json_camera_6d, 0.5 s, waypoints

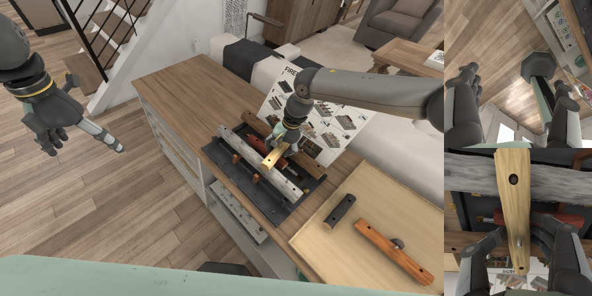R 226 8 756, -2 59 81, -76 -53 37, 38, tips 0 -28 144, 23 28 146, 0 28 147, -23 28 147. L -315 -6 445, 0 61 80, 100 7 -5, 126, tips 0 76 145, 23 -74 147, 0 -74 147, -23 -74 147. Base. Camera 732, 0 -60 -80
{"right": {"position": [0.226, 0.008, 0.756], "rotation": [-0.647, 0.611, -0.457, -0.763, -0.532, 0.368], "gripper": 0.038, "thumb": [0.000, -0.028, 0.144], "index": [0.023, 0.028, 0.146], "middle": [0.000, 0.028, 0.147], "ring": [-0.023, 0.028, 0.147]}, "left": {"position": [-0.315, -0.006, 0.445], "rotation": [0.083, -0.793, 0.604, 0.997, 0.066, -0.050], "gripper": 0.126, "thumb": [0.000, 0.076, 0.145], "index": [0.023, -0.074, 0.147], "middle": [0.000, -0.074, 0.147], "ring": [-0.023, -0.074, 0.147]}, "base": [0.000, 0.000, 0.000]}

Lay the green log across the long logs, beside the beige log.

{"right": {"position": [0.226, 0.004, 0.752], "rotation": [-0.647, 0.611, -0.457, -0.762, -0.533, 0.367], "gripper": 0.049, "thumb": [0.000, -0.034, 0.145], "index": [0.023, 0.032, 0.146], "middle": [0.000, 0.032, 0.147], "ring": [-0.023, 0.032, 0.147]}, "left": {"position": [-0.315, -0.007, 0.445], "rotation": [0.083, -0.793, 0.603, 0.997, 0.066, -0.050], "gripper": 0.126, "thumb": [0.000, 0.076, 0.145], "index": [0.023, -0.074, 0.147], "middle": [0.000, -0.074, 0.147], "ring": [-0.023, -0.074, 0.147]}, "base": [0.000, 0.000, 0.000]}
